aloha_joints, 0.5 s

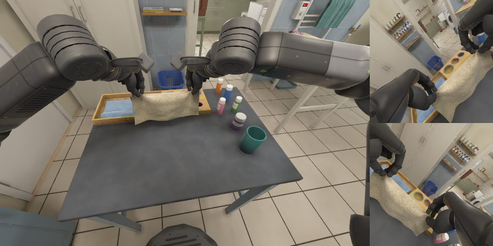R joints 121 42 -91 114 -114 74 -113, 545 -107 186, 17 3 -98, 97 17 18, 3, tips 16 40 123, 23 58 125, 6 56 125, -10 43 56, -22 42 51. L joints 96 32 -60 111 54 -92 54, 552 72 186, 17 -4 -98, -96 24 -18, 0, tips 16 -41 123, 23 -55 125, 6 -55 124, -10 -43 56, -22 -42 51. Torso joints 169. Base. Head -9 37. Camera 171 -14 447, 66 -12 -74, -15 -99 3
[1.667, 0.555, -1.054, 1.931, 0.940, -1.600, 0.946, 0.00, 0.016, -0.041, 0.123, 0.023, -0.055, 0.125, 0.006, -0.055, 0.124, -0.010, -0.043, 0.056, -0.022, -0.042, 0.051, 2.105, 0.735, -1.585, 1.993, -1.988, 1.295, -1.971, 0.03, 0.016, 0.040, 0.123, 0.023, 0.058, 0.125, 0.006, 0.056, 0.125, -0.010, 0.043, 0.056, -0.022, 0.042, 0.051, 0.169, 0.000, 0.000, 0.000, -0.156, 0.654]

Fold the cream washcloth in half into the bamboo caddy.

[1.598, 0.654, -0.985, 1.707, 0.897, -1.359, 0.676, 0.00, 0.016, -0.052, 0.118, 0.022, -0.047, 0.122, 0.005, -0.050, 0.122, -0.010, -0.043, 0.056, -0.021, -0.041, 0.051, 2.036, 0.453, -1.602, 1.622, -2.116, 1.162, -2.017, 0.00, 0.017, 0.053, 0.118, 0.022, 0.050, 0.122, 0.006, 0.050, 0.121, -0.010, 0.043, 0.056, -0.021, 0.041, 0.052, 0.169, 0.000, 0.000, 0.000, -0.155, 0.653]
